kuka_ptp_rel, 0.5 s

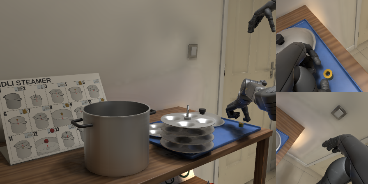R joints 116 4 -61 81 72 -115 70, 435 41 459, 0 0 -100, 100 0 0, 96, tips 15 -12 123, 21 106 124, 4 106 125, -13 107 122, -28 104 102. L joints 35 64 -50 121 52 -51 51, 420 201 36, -5 -34 -94, -99 16 0, 20, tips 17 -22 106, 17 -72 108, 6 -43 74, -10 -41 66, -21 -39 60. Torso joints 317. Base. Camera -234 1372 403, 76 -63 -18, -64 -77 0

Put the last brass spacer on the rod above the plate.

L: PTP_REL {A1 -2.49, A2 -2.33, A3 -1.77, A4 -2.33, A5 -4.17, A6 2.86, A7 0.23}
L: GRIP(20.7)
